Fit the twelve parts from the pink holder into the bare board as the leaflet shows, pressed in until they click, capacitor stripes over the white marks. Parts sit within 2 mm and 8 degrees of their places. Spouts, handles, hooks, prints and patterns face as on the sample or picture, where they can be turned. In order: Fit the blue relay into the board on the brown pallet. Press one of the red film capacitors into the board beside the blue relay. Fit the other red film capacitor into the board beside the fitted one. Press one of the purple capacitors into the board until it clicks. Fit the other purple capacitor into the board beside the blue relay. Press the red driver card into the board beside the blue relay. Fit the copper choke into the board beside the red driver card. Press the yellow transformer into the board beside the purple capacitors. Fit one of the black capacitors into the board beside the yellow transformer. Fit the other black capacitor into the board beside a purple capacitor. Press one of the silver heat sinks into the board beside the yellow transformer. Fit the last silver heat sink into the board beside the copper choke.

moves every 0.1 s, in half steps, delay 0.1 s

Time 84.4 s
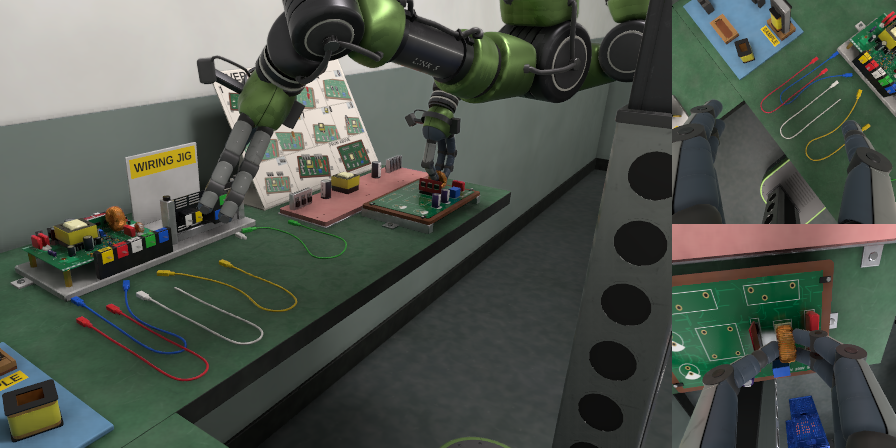C521 R558589550506600508562490578010t500489642i512516646m488516646e631519506 L465552411452587487484506598126t500575645i512426647m488426647e567518446

R502496501
hold
hold
hold
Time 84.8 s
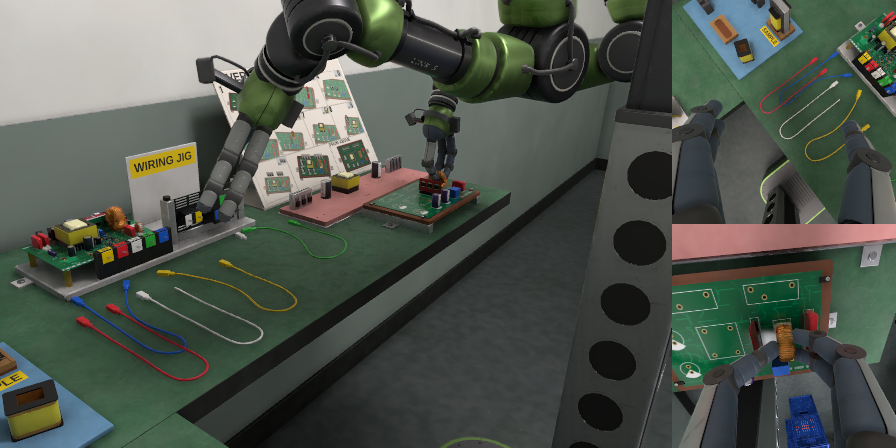C521 R558589550506600507562491578010t500488643i512516646m488516646e631519506 L465552411452587487484506598126t500575645i512426647m488426647e567518446

Rt500516492i500484494m500484494
Rt500506498i500495499m500495499
Rt500499500i500501500m500501500
Rt500498500i500502500m500502500
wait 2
R501498498
R501486498
R500472500t500501500
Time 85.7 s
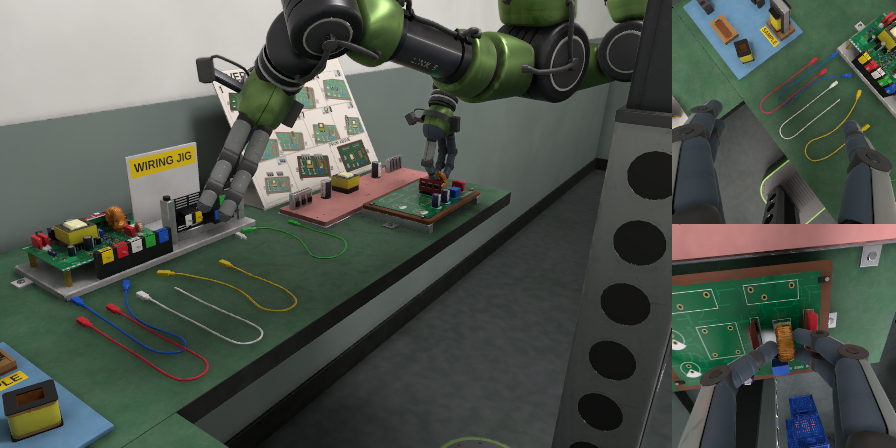C521 R558588551506600507562491578016t500485643i512518647m488518647e631519506 L465552411452587487484506598126t500575645i512426647m488426647e567518446

R493458501
R479454504
R443466513497500501500t500499501
R404482523497500503500t500496501
